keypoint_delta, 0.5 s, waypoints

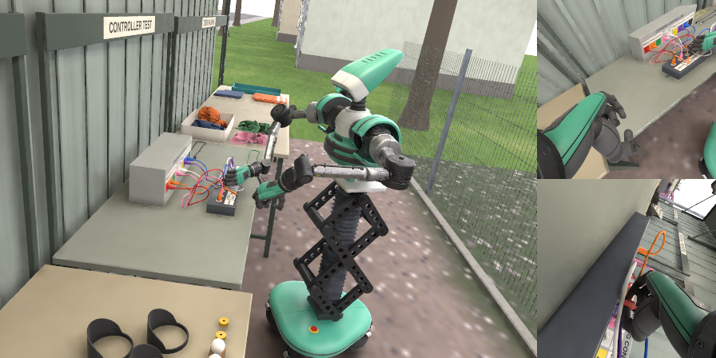R -118 758 1837, -95 30 13, -14 -1 -99, 3, tips 16 34 107, 18 57 108, 6 45 61, -10 44 55, -22 43 50. L 81 605 1287, 9 95 29, 96 -1 -27, 12, tips 17 -28 106, 17 -66 108, 7 -44 74, -9 -40 66, -21 -39 60. Base. Camera 1646, 5 36 93, 99 -13 0

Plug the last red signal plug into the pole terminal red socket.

R502507503499499495500499504t505522486i505479485m500500501r500500501l500499500 L500500501500500499500500499t500500500i501500500m500500500r500500499l500499499 B500500500
